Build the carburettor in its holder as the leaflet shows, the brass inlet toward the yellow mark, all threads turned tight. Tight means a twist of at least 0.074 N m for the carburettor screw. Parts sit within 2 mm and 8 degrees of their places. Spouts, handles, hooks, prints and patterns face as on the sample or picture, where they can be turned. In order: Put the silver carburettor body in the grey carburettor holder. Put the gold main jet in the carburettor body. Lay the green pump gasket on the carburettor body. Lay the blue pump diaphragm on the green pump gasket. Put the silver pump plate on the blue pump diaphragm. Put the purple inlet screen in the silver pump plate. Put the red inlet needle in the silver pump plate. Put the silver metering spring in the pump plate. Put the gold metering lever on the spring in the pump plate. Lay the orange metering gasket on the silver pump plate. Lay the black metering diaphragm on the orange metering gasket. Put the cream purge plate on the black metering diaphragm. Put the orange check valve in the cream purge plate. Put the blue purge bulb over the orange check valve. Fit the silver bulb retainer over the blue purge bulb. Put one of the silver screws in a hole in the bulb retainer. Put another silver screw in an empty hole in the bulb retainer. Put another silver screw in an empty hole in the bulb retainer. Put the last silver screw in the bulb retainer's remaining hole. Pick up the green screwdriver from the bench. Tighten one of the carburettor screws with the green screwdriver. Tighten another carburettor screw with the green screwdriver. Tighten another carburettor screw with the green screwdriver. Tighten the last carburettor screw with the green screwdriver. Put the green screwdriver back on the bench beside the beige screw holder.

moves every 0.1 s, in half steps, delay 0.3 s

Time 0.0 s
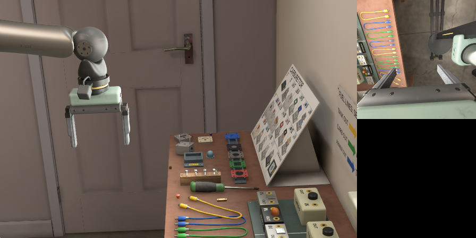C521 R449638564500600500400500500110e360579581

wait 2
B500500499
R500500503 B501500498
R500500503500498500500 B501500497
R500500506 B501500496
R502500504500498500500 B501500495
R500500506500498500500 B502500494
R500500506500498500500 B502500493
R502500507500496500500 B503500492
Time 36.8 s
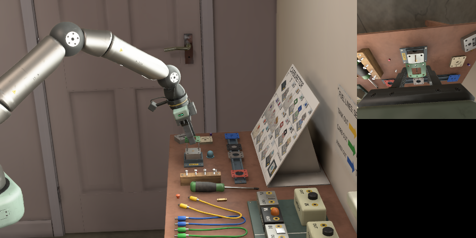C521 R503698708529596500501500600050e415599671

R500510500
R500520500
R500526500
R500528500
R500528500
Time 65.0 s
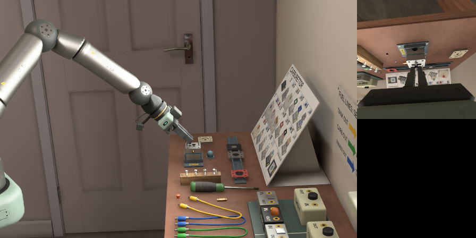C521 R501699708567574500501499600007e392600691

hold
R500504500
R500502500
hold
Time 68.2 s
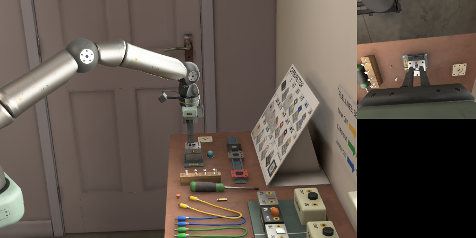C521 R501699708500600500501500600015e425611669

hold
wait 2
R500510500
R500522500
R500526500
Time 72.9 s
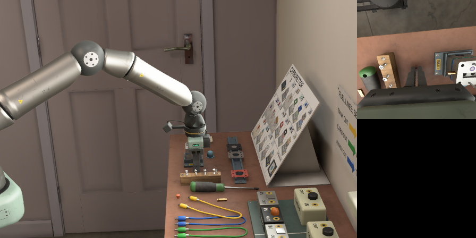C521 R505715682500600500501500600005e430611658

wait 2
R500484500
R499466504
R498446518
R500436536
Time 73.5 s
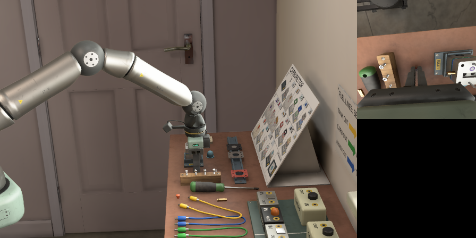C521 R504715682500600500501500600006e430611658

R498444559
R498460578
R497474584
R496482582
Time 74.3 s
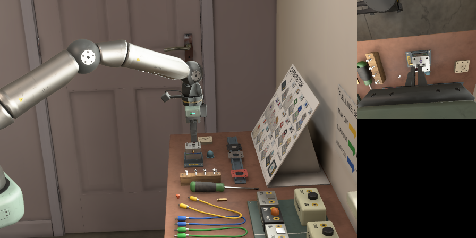C521 R503697706500600500501500600006e426611667

hold
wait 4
R500516500
R500530500
R500532500
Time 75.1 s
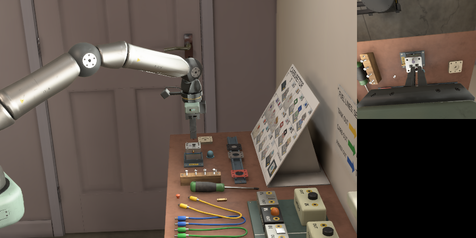C521 R503696710500600500501500600006e426614669

R500524500
R500514500
hold
R500502500
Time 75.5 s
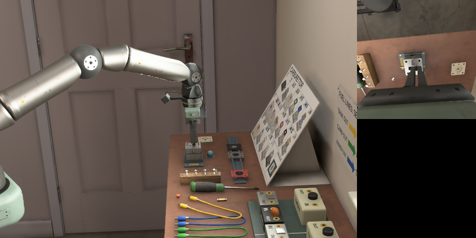C521 R503700710500600500501500600006e427616669

hold
hold
hold
R500502500500500500510
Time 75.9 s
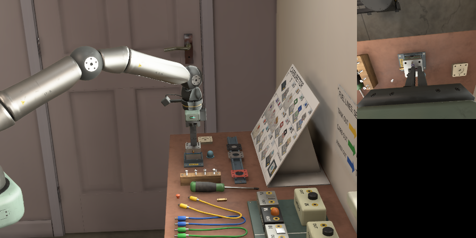C521 R503703710500600500501500600006e427617669

R500502500500500500507
hold
hold
hold
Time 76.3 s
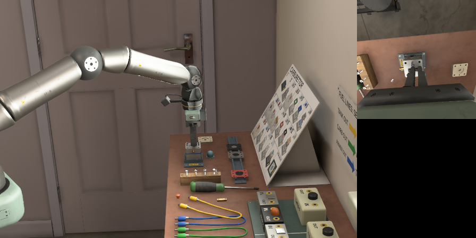C521 R503703710500600500501500600015e427617669

hold
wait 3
R501484498
R505466491
R522466468
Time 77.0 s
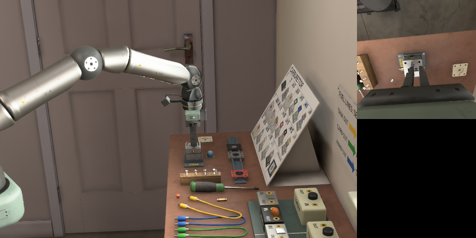C521 R503703710500600500501500600013e427617669

R538482441500500500504
R548506426
R549524422
R548540426
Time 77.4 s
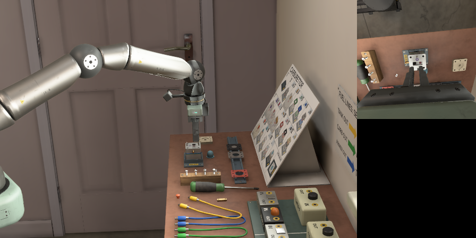C521 R507697705500600500501500600013e427615667

R544544435
R527544459
R511538483
R501522496
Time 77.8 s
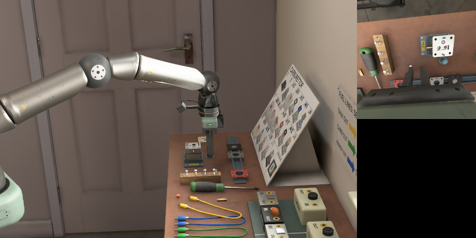C521 R516702690500600500501500600017e434620659

R501508498
hold
hold
hold
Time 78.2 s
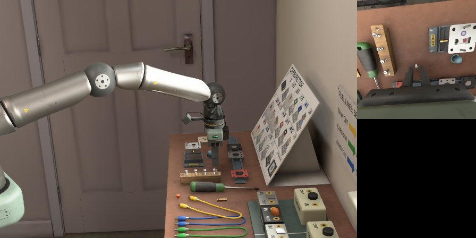C521 R520710684500600500501500600017e437626656

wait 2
R500512500
R502526501
R502526501
R501520498
hold
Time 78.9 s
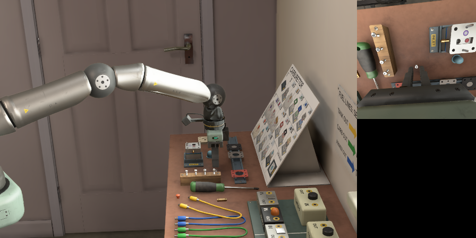C521 R520712684500600500501500600017e437627656

R500504500
hold
hold
R500500500500500500490
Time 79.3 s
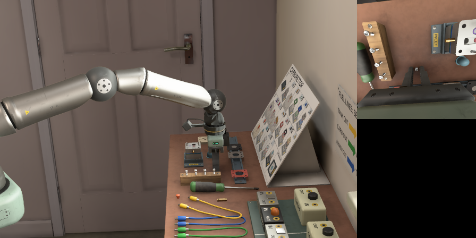C521 R520715684500600500501500600017e438630656

hold
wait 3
R500500500500500500497
hold
hold
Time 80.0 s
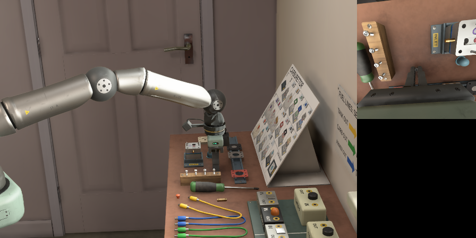C521 R520715684500600500501500600006e438630656

R500484500500500500506
R497466503
R486450516
R473442533
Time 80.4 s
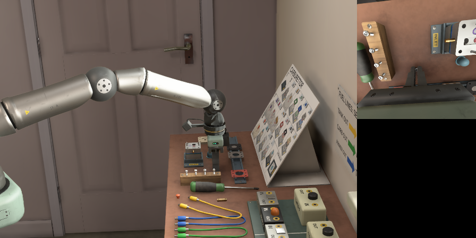C521 R520715684500600500501500600005e438630656

R462448552
R452462562
R449472565
R453474560
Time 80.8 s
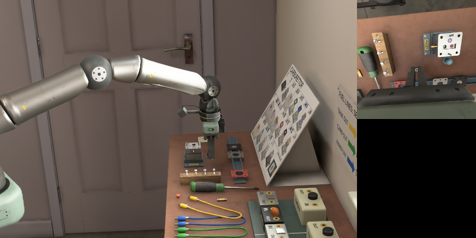C521 R516704690500600500501500600006e435621658

R464482547
R477488530
R491494514
R499498504
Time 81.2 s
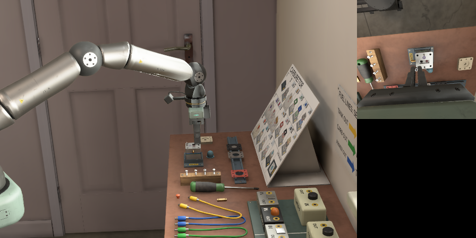C521 R505697703500600500501500600006e428613665

hold
hold
hold
R500500500
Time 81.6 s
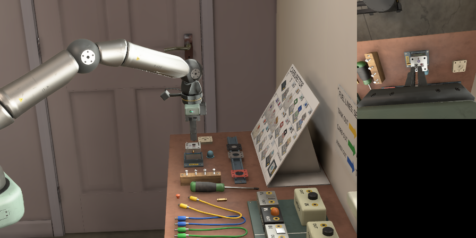C521 R503696706500600500501500600006e426611667

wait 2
R500516500
R500532500
R500532500
R500524500
R500514500
hold
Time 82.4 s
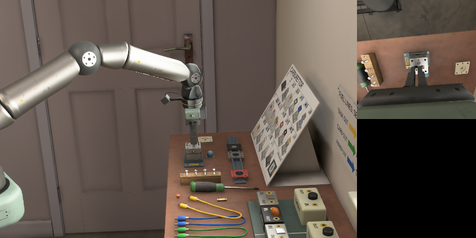C521 R503701706500600500501500600006e426613667

hold
R500502500500500500510
R500502500500500500507
hold
hold
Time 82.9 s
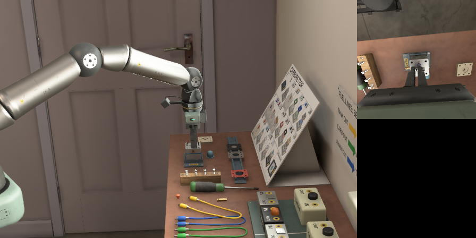C521 R503703706500600500501500600006e427614667

hold
hold
R499482497
R501464492500504500500
R507458475500516500500
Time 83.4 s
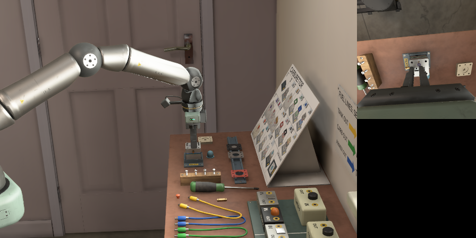C521 R503703706500600500501500600013e427614667

R512468455500528500524
R515486446500534500500
R515502446500536500500
R513512445499536502500
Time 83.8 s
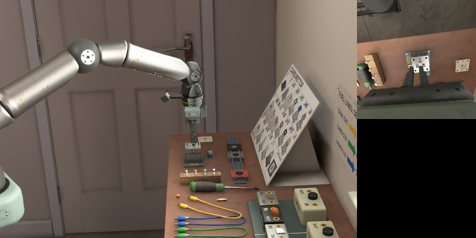C521 R504697703500600500506500600013e426610666

R513512445500536500500
R514510443500536500500
R515510446500534500500
R515512446500534500500
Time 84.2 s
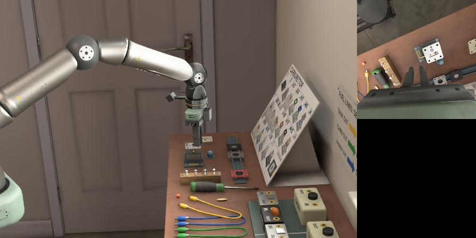C521 R507696691500600500533500594028e427607662

R513512445500536500500
R513512445500536500500
R515512446500534500500
R515512446500534500500
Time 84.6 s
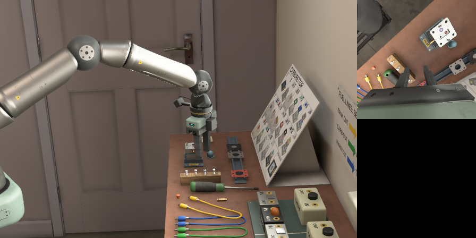C521 R510699679500600501558500582037e429607658

R513512445500536500500
R514512443500536500500
R513512445500534500500
R513512445500534500500
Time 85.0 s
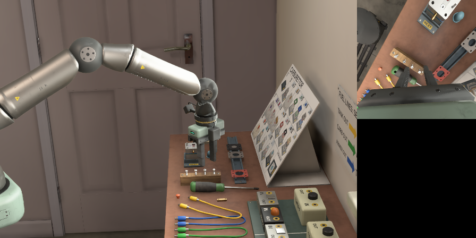C521 R513701668500600501575500566037e431607654

R515512446500536500500
R515510446498536499500
R513512445498534499500
R513512447500534500500
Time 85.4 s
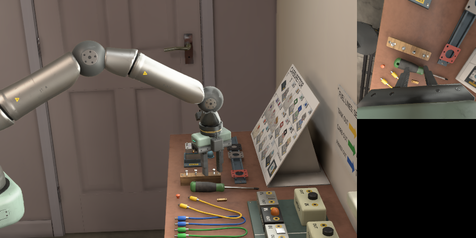C521 R516704654500600501592500539037e434609649

R514512448500532500500
R511520464500524500500
R506524479500514500500
R503516491500506500500
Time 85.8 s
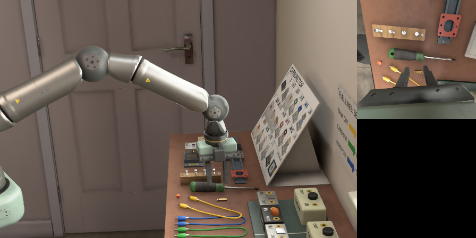C521 R520707642500600500599500513037e436612645

hold
hold
hold
hold
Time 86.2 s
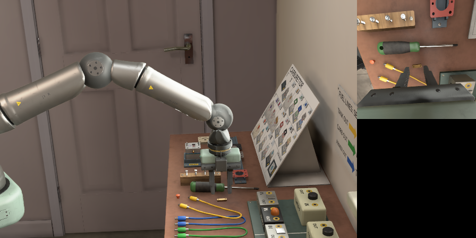C521 R521711636500600500600500500037e439616643

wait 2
R500514500500496500500
R503526499500492500500
R503526499
R502518501
R500510500
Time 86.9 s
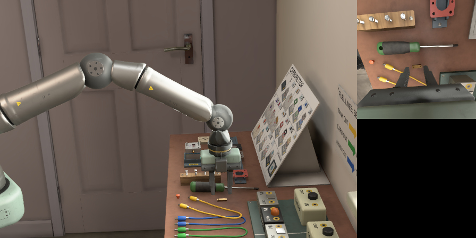C521 R521711636500600500600500501037e439616643

hold
hold
hold
hold
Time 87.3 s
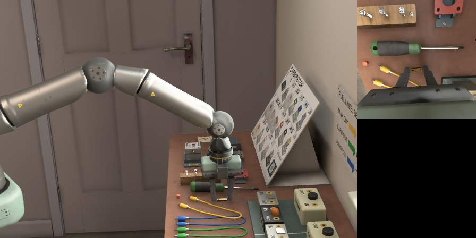C521 R522716636500600500600500504037e440619642

R500502500
hold
hold
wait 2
R500498500
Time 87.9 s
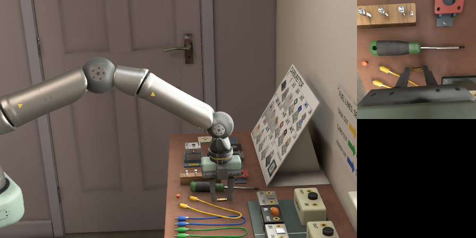C521 R522716636500600500600500504037e440619642

hold
hold
hold
R500500500500500500488
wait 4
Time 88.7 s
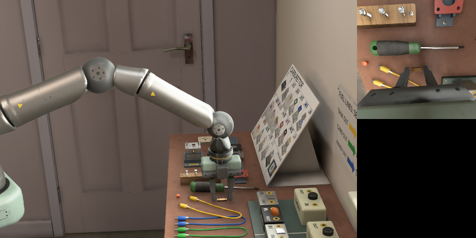C521 R522716636500600500600500504037e440619642

R500500500500500500497
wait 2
R499482502500498500500
R497462508500496500500
R493450525500486500500
R489450543500474500500
R487466555500466500500
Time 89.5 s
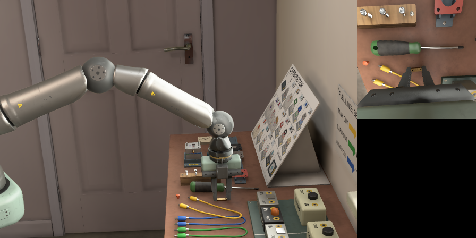C521 R522715636500600500600500504027e440618642

R486482557500466500500
R486490557499466502500
R486490557500464500500
R486490557500464500500
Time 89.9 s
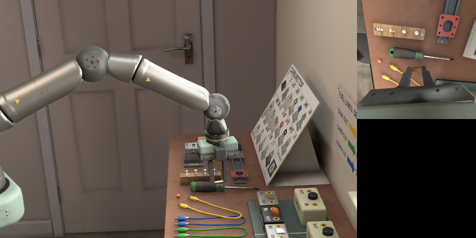C521 R519705645500600500598500522027e436611646

R484490556500466500500
R486490557500466500500
R486490557500466500500
R486490557500466500500
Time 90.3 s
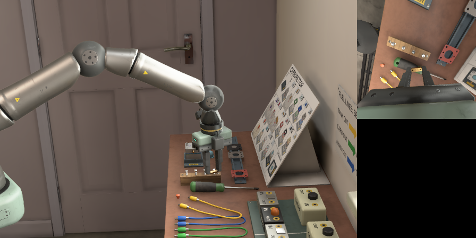C521 R516702657500600500588500547027e433609650

R485490559500466500500
R486490557500466500500
R484492556502466501500
R484490556500466500500
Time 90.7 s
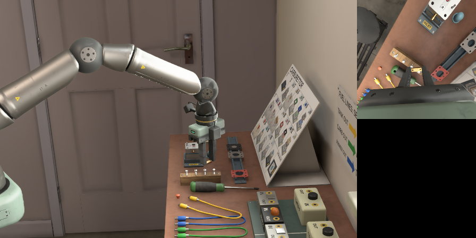C521 R513700670500600500572500569027e430607655

R486490557500464500500
R485492559500464500500
R487492555500466500500
R486490557500466500500
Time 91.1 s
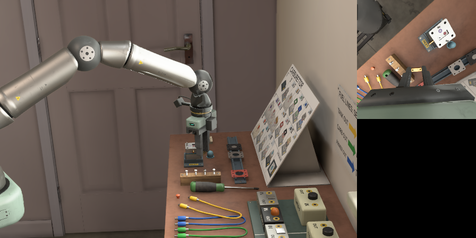C521 R510698681500600500554500584027e428607659

R486490557500466500500
R486490557500466500500
R486492552500468500500
R490506539502478501500
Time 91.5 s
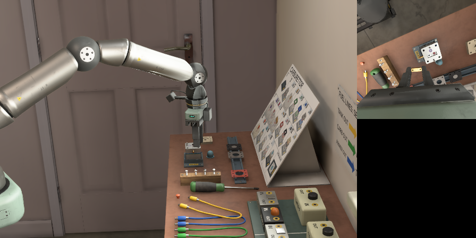C521 R506696696500600500526500597027e427609663

R494518521502486501500
R499514508500494500500
hold
hold
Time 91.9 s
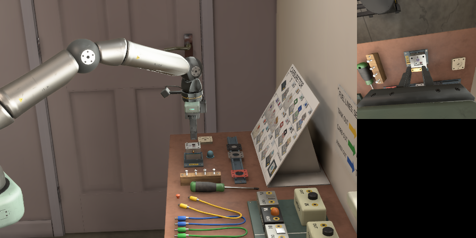C521 R503695707500600500503500600027e426612667

hold
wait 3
R498516499500498500500
R498530499500496500500
R499530502
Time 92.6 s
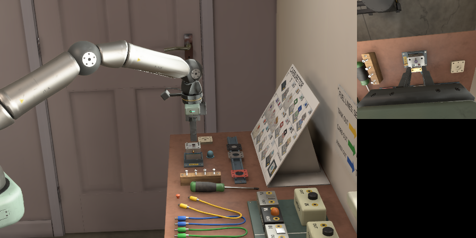C521 R503697708500600500501500600027e426613667

R500520500
R500510500
hold
hold
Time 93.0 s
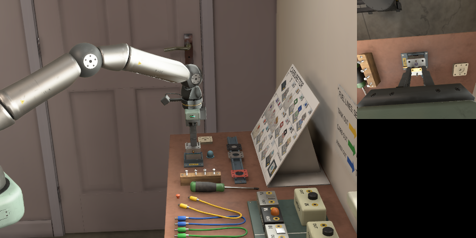C521 R503701708500600500499500600027e427615668

R500502500500500500507
hold
hold
hold
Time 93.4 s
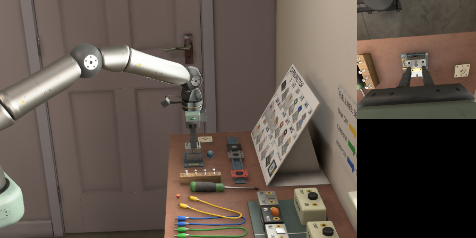C521 R503703708500600500499500600027e427615668

hold
hold
R503482499
R507464492
R530466468499500496500
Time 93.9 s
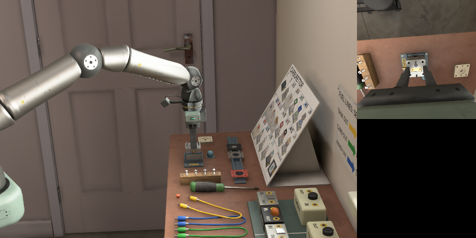C521 R503703708500600500499500600034e427615668

R554484445499500491525
R567508431499500491500
R568524429501502490500
R569534427501502490500
